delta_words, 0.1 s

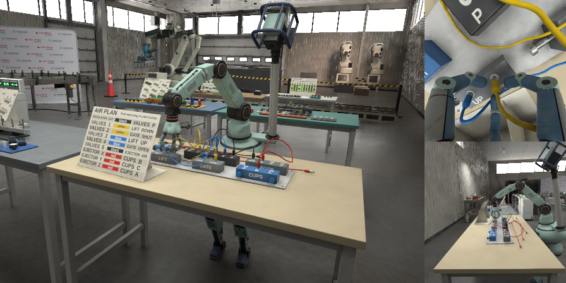R -190 437 1468, 0 100 0, -4 0 -100, 32, tips 0 -24 133, 21 12 133, -20 12 133. Base. Camera 510, 1 25 97, 100 -3 0

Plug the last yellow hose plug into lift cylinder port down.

R left 1 up 3 near 2 open 1t500499501i501501500m500500500
